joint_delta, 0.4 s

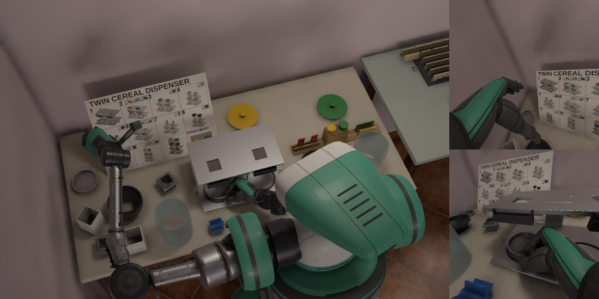R joints 30 18 -73 108 -16 -51 102, 380 179 789, 10 69 -71, 99 0 14, 0, tips 15 41 124, 16 52 126, 6 45 62, -10 43 56, -22 42 51. L joints 55 102 -35 108 73 -56 61, 511 499 1100, 34 -14 -93, -77 -60 -19, 96, tips 15 12 123, 21 -106 124, 4 -106 125, -13 -107 122, -28 -104 102. Torso joints 233. Base. Camera -386 362 2464, 49 -12 -86, -27 -96 -2

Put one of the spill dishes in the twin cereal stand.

R490501498498471511508500t505524489i505474487m500500500r500500500l500500500 L500500500501500500500500
